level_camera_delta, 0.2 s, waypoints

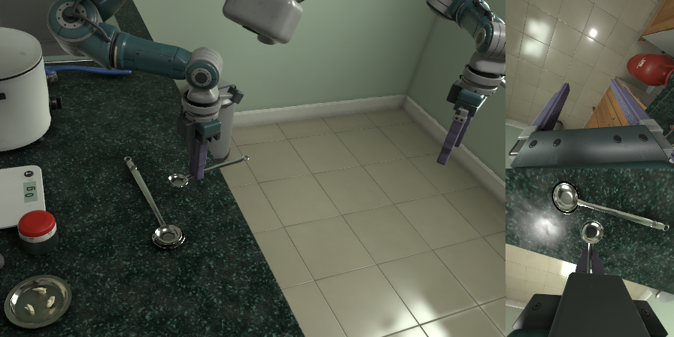R -30 627 739, 0 100 0, -60 0 80, 7. L 473 531 774, 1 100 -6, -60 -4 -80, 80. Camera 720, 8 63 77, 99 -13 0

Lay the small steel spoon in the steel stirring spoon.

R494500493500465500493 L500500500
